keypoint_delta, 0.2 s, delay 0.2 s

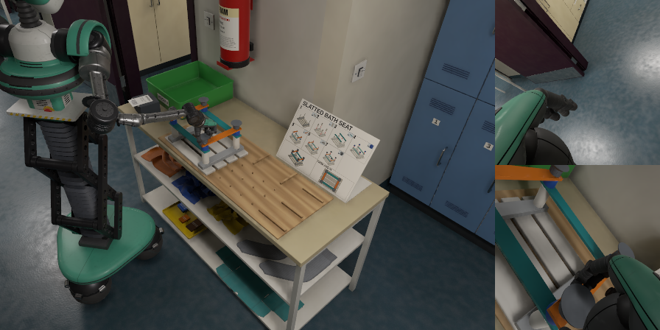R -173 1045 1404, 0 100 -2, 43 1 90, 47, tips 15 16 124, 24 77 125, 6 78 125, -10 41 66, -21 39 59. L -1096 889 1807, 0 100 0, -14 0 -99, 96, tips 15 12 123, 21 -106 124, 4 -106 125, -13 -107 122, -28 -104 102. Base. Camera 1220, 1 65 76, 100 -2 0

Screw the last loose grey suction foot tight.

R499500500552501507445499501t500500500m500500500r500500500l500500499 L500500500 B500500500
